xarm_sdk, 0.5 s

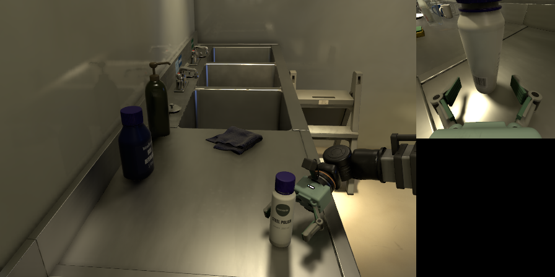R 597 -81 933, 64 69 -34, 73 -68 0, 96. Base. Camera 690 551 1465, 10 -89 -45, -99 -10 -2
arm.set_servo_cartesian([596.9, -80.5, 932.5, 179.9, -70.1, 47.4])
arm.set_gripper_position(850)
base.move(0.0, 0.0, 0.0)

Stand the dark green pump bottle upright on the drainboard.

arm.set_servo_cartesian([623.5, -192.2, 946.5, 179.8, -70.2, 42.6])
base.move(0.0, -0.2, 0.0)
